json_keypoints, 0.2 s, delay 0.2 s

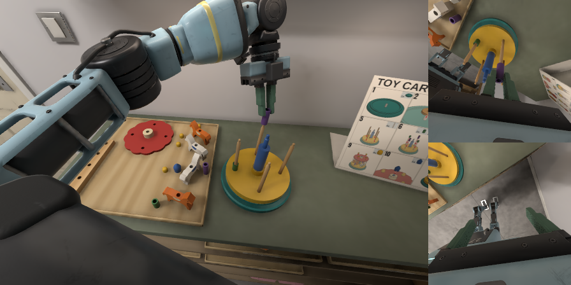R 300 -246 364, 0 0 -100, 0 -100 0, 110. L 579 53 222, -27 -28 -92, 73 -69 0, 16. Base. Head 23 46. Camera 176 31 490, 64 27 -72, 39 -92 0
{"right": {"points": [299.9, -246.2, 484.0, 299.9, -181.2, 364.0, 299.8, -311.2, 364.0]}, "left": {"points": [611.2, 86.3, 332.6, 592.3, 40.2, 221.9, 566.1, 65.1, 221.9]}, "base": [0.0, 0.0, 0.000], "head": [0.400, 0.801]}

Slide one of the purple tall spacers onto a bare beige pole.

{"left": {"points": [611.2, 86.1, 323.4, 589.4, 42.9, 212.7, 569.1, 62.2, 212.7]}}
